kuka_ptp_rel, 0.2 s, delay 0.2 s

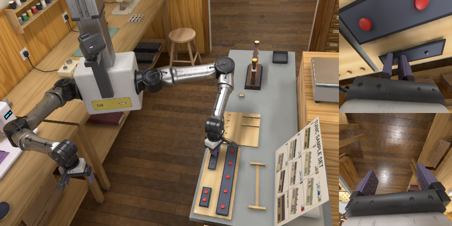R joints 98 21 -87 83 97 -97 62, 576 -71 237, 0 0 -100, 0 -100 0, 94. L joints 63 98 -85 119 82 -70 69, 317 519 36, 0 0 -100, 72 -70 0, 17. Torso joints 236. Base. Camera 1348 426 1243, -74 -8 -66, 1 99 -12

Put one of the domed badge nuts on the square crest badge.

L: PTP_REL {A1 -1.43, A2 0.18, A3 1.20, A4 0.07, A5 -0.10, A6 0.54, A7 -25.11}
L: GRIP(11.2)
